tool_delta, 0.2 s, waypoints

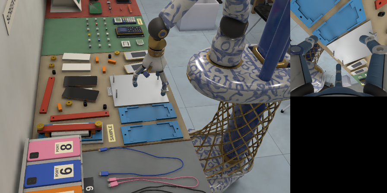R 79 751 940, 0 100 6, -63 -5 78, 116, tips 0 -66 147, 57 33 147, -57 33 147. Base. Camera 892, 4 66 75, 100 -7 0

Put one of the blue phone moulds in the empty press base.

R531466526500501531499t500500500i500500500m500500500 B500500500
